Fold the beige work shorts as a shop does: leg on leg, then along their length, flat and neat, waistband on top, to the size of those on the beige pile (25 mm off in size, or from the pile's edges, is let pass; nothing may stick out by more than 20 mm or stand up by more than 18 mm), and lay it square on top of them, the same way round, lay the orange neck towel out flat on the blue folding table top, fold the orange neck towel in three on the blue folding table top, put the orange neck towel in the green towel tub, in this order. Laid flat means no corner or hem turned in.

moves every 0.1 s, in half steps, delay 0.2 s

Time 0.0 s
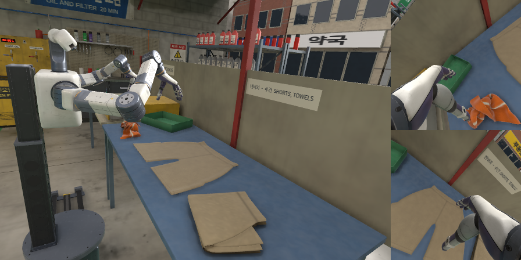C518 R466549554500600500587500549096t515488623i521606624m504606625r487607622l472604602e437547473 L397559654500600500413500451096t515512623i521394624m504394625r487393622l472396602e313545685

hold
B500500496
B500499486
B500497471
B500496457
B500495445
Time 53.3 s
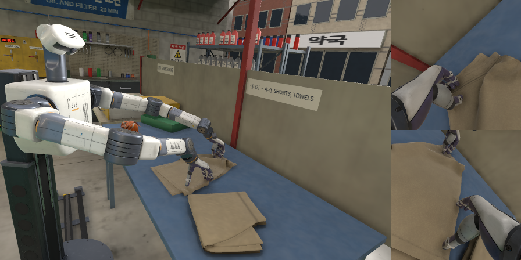C518 R510632486501600497578501563096t515490623i521604625m504605625r487605622l472603603e451560402 L543636570501600500409501459023t515472624i521434625m504434625r487439622l472437609e441568576

R476504517503502503500
R483506514
R489510512
R492514506
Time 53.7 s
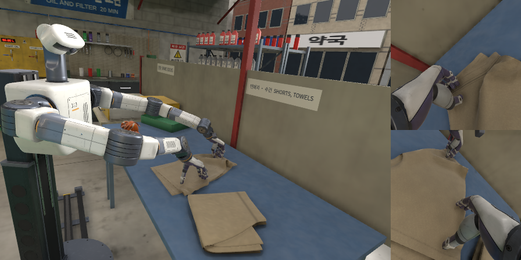C518 R504632490500600499579501562096t515490623i521604625m504605625r487605622l472603603e451561403 L543636570501600500409501459023t515472624i521434625m504434625r487439622l472437609e441568576

R495516504500500503500
R497514503
hold
hold
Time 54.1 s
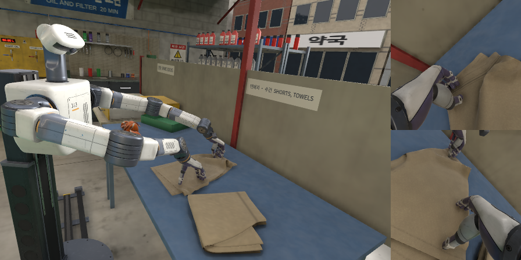C518 R503634491499600499579501562096t515490623i521604625m504605625r487605622l472603603e451562403 L543636570501600500409501459023t515472624i521434625m504434625r487439622l472437609e441568576

hold
Lm500501500
R501502502
R501504502
hold
R502506499
hold
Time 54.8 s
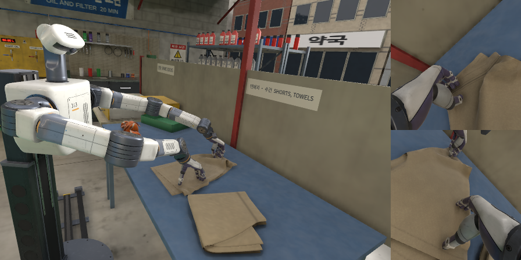C518 R502635491499600499579502562096t515490623i521604625m504605625r487605622l472603603e451562404 L543636570501600500409501459023t515472624i521434625m504434625r487439622l472437609e441568576

hold
R501504502
hold
hold
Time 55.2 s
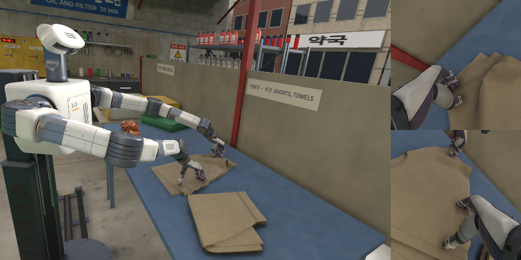C518 R502636491499600499578502562096t515490623i521604625m504605625r487605622l472603603e451563404 L543636570501600500409501459023t515472624i521434625m504434625r487439622l472437609e441568576

R500504500
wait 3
Rm500499501
R497504500500502500500
R494504499
R493504498498504501500
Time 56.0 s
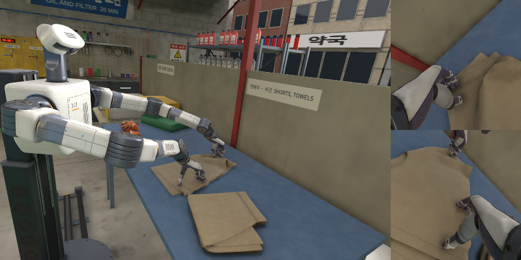C518 R502636491499600499579501562096t515490623i521604625m504605625r487605622l472603603e451563404 L543636570501600500409501459023t515472624i521434625m504434625r487439622l472437609e442568576

R492504496498504501500i499500500m501498500
R492504496500504503500
R492504496500504503500
R493502498i500499500
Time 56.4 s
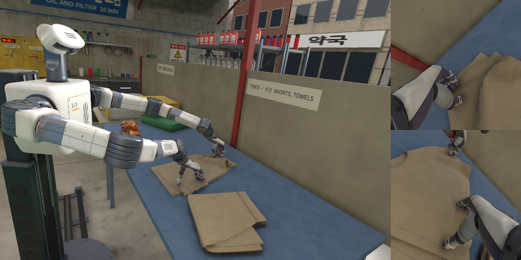C518 R501636491500600499580501560096t515490623i521605624m504606625r487605622l472603603e451563403 L543636570501600500409501459023t515472624i521434625m504434625r487439622l472437609e441568576

R493504498498504501500m500496501
R493504498
R492504499500504500500
R492504499500504500500i501499500m500495501
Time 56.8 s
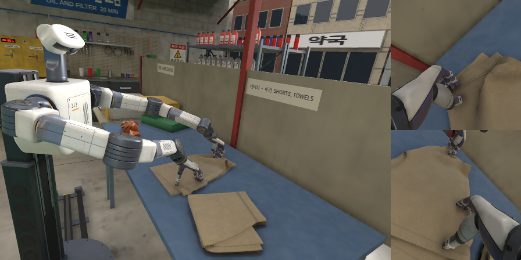C518 R499636490499600499581501558096t515490623i521604624m504606625r487605622l472603603e451563402 L543636570501600500409501459023t515473624i521434625m504434625r487439622l472437609e442568576

R492504499500504503500
R493504498500504503500i501499500
R493504498
R496504498498502501500i500500501m500495500 Lt500499500
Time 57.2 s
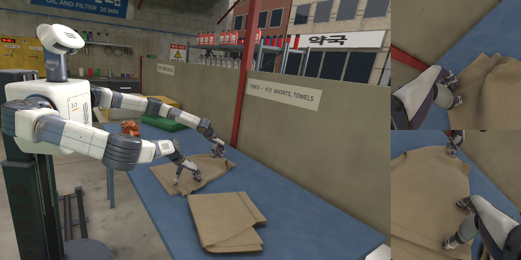C518 R498636490499600500583501556096t515490623i521604624m504606625r487605622l472603603e451563401 L543636570501600500409501459023t515473624i521434625m504434625r487439622l472437609e442568576

hold
Ri499500500m499495501 Lr500501500
hold
Rt500509501i500494501m499491501r500494500l500496502 Lt500497499i500502500m500501500l500501500
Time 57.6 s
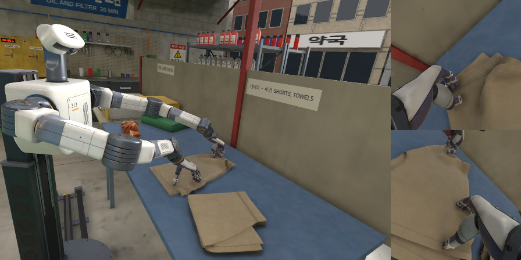C518 R497636490499600499583501555096t515490623i521604625m505604625r487605622l472603603e450564401 L543636570501600500409501459023t515472624i521434625m504434625r487439622l472437609e441568576

R502496499t500515501i500485501m500487500r500488500l500491504 L498502501500500500500t501485496i500508498m500504499
R502490499497500500500t500514501r500488500l500492504 L500494500502502499500t503473491i500514496m500508498
R500482497t500512500i500490500m500488500r500488500l500495503 L500486497t504468485i499518493m501510496r500501500
R499478496497500497500t500512500i500490500m500488500r500488500l501486502 L502478493502502496500t503477488i499514495m501509497r500502500l500502500
